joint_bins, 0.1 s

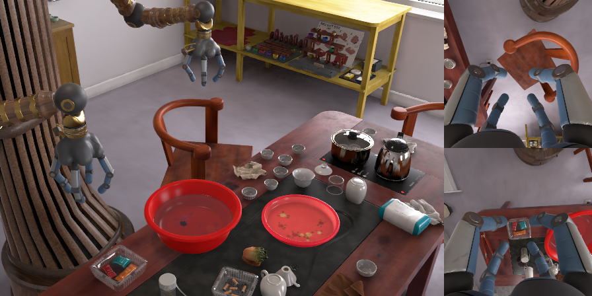R joints 92 49 -98 118 50 -103 2, 497 -432 255, 0 0 -100, 92 39 0, 71, tips 0 -46 179, 45 0 179, 0 45 179, -45 0 179. L joints 93 43 -95 119 46 -107 44, 495 427 255, 0 0 -100, -92 -39 0, 71, tips 0 46 179, 45 0 179, 0 -45 179, -45 0 179. Torso joints 543. Base. Camera 1286 -1372 1108, -31 79 -52, 93 37 2

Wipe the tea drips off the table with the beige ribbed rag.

128 128 128 128 128 128 128 94 128 128 128 128 128 128 128 128 128 128 128 128 128 128 128 128 128 128 128 94 128 128 128 128 128 128 128 128 128 128 128 128 128 143 127 128
